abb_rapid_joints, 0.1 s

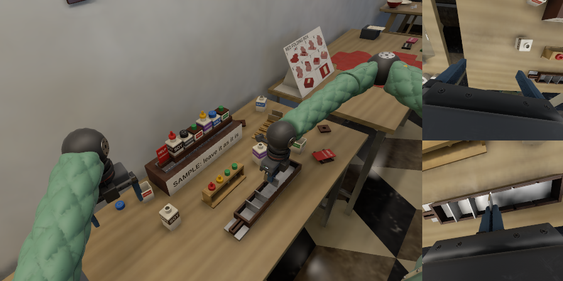R joints 94 30 -97 121 -95 83 -99, 619 21 94, 9 1 -100, 17 -99 0, 3. L joints 113 71 -101 104 99 -98 33, 711 511 266, 0 0 -100, 0 -100 0, 110. Torso joints 532. Camera 216 522 807, 64 -42 -64, -60 -79 -9
T_ROB_R: MoveAbsJ [93.9,30.1,-96.5,120.6,-95.4,83.4,-98.8], vmax, fine, tool0;
T_ROB_R: g_MoveTo 3.0;
T_ROB_L: MoveAbsJ [112.5,71.1,-100.6,103.8,99.2,-98.4,32.7], vmax, fine, tool0;
T_ROB_L: g_MoveTo 110.0;
Set_torso [532.0];

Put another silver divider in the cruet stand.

T_ROB_R: MoveAbsJ [93.5,30.1,-96.8,120.6,-95.8,83.2,-98.9], vmax, fine, tool0;
T_ROB_R: g_MoveTo 0.0;
